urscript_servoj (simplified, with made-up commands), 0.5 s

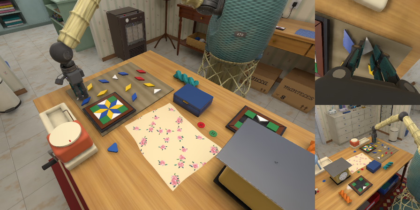R joints 125 48 10 72 -44 -54 12, 775 -695 33, 0 0 -100, -36 -93 0, 26. Torso joints 604. Base. Camera 1185 -66 577, -64 -29 -71, -40 92 -1
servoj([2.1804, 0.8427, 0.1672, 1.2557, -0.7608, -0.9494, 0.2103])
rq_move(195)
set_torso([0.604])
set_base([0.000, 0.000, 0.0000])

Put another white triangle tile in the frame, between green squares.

servoj([2.2931, 0.8152, 0.1295, 1.3663, -0.7815, -0.9591, 0.2907])
rq_move(209)
set_base([0.000, 0.000, 0.0001])
